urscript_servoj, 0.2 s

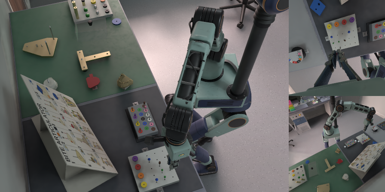R joints -63 29 8 77 -4 74 54, 235 513 120, 1 1 -100, 30 -95 0, 6. Torso joints 239. Base. Camera 325 976 1138, 0 -60 -80, -100 1 -1
servoj([-1.0966, 0.5056, 0.1411, 1.3419, -0.0740, 1.2897, 0.9343])
rq_move(243)
set_torso([0.239])
set_base([0.000, 0.000, 0.0000])

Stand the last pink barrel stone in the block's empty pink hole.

servoj([-1.0366, 0.4045, 0.1373, 1.4579, -0.0584, 1.2768, 0.8746])
rq_move(248)
